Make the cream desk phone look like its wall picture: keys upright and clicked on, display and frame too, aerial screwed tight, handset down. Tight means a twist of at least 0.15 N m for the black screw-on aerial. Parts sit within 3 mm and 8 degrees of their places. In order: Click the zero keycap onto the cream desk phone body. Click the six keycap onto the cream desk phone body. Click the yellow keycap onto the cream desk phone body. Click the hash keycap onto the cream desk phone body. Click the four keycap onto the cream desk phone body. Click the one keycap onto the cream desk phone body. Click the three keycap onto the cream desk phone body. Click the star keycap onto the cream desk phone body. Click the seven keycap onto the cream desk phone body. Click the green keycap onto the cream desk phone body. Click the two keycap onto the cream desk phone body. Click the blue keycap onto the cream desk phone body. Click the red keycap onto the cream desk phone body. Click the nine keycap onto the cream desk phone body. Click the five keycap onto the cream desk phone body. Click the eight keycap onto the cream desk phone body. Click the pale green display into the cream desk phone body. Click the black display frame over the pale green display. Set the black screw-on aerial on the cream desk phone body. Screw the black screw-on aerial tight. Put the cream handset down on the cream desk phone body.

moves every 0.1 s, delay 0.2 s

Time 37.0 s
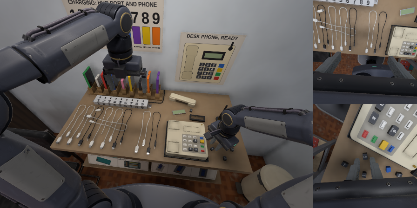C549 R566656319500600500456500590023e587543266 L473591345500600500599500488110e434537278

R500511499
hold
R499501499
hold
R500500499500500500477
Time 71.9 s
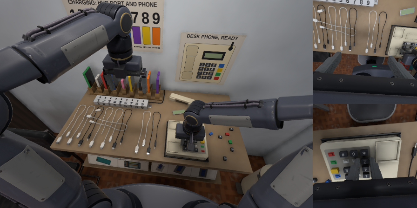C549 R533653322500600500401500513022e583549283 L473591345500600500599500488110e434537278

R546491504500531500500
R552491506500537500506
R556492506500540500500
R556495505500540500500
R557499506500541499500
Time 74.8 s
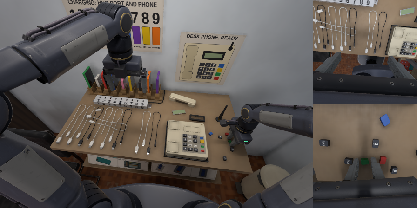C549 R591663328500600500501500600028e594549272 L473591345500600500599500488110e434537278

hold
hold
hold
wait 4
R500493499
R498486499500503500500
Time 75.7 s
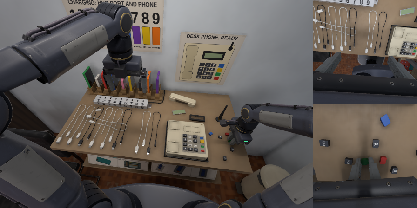C549 R591663328500600500501500600017e594549272 L473591345500600500599500488110e434537278

R487479496500518500500
R474475493500535500500
R466475491500546500500
R464478490500549501500
R461482490500552501500
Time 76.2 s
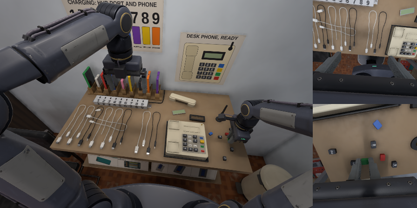C549 R585655327501600500527500596017e590545268 L473591345500600500599500488110e434537278

R459487489500553501500
R457495489500553500500
R458501489500551500500
R464506491500541501500
R472509492500532501500
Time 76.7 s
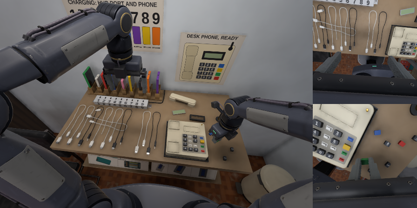C549 R564647322501600501594499534017e582540263 L473591345500600500599500488110e434537278

R485506495500518501500
R495502498
hold
hold
hold
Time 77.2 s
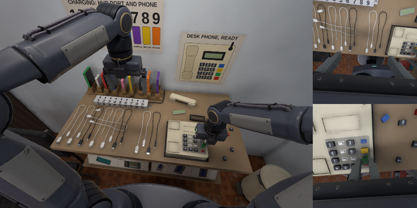C549 R553650319500600500599500487017e578540266 L473591345500600500599500488110e434537278

hold
R500503499
R500507500
R500508500
R500507499
R500506499
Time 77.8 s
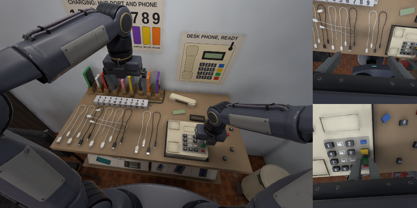C549 R553653320500600500599500487017e578540268 L473591345500600500599500488110e434537278

R500506499
R500505499
R500505499
hold
R500506499
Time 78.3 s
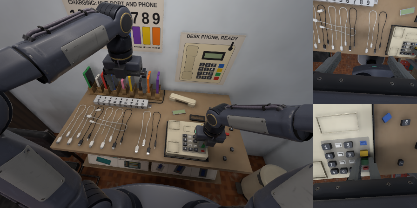C549 R553655320500600500599500487017e578541270 L473591345500600500599500488110e434537278

hold
hold
R500502499
R500499499
R499498499
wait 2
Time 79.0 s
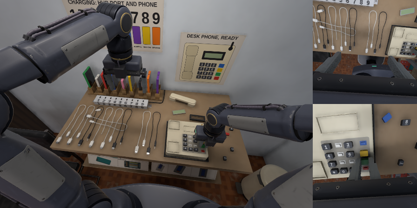C549 R553655319500600500599500487017e578541270 L473591345500600500599500488110e434537278

hold
R500498499500500500510
R500498499500500500505
hold
hold
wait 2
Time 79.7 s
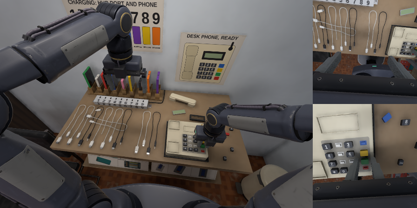C549 R553654319500600500599500487027e578541270 L473591345500600500599500488110e434537278

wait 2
R500496499
R500490499
R509487495500501500500
R527488487500503500500
R543494480500504500500
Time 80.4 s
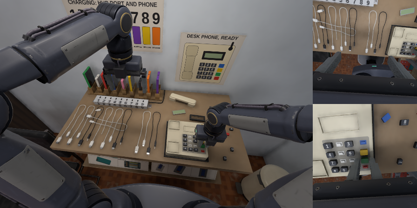C549 R553652319500600500599500487022e578540268 L473591345500600500599500488110e434537278

R551502476500504500500
R545510478500504500500
R531517484500503500500
R516516492500502499500
R507509496
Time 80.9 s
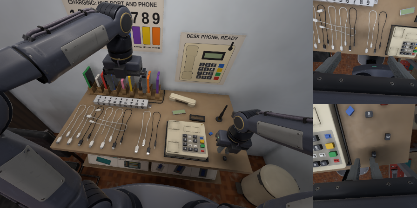C549 R573651310499600500598501481022e581539254 L473591345500600500599500488110e434537278

hold
hold
hold
R499510500500501500500
R499520500
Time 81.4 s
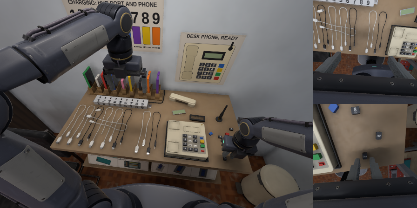C549 R578656308500600500598500479022e582539255 L473591345500600500599500488110e434537278

R500519500
R500511499500501500500
R500505498
hold
hold
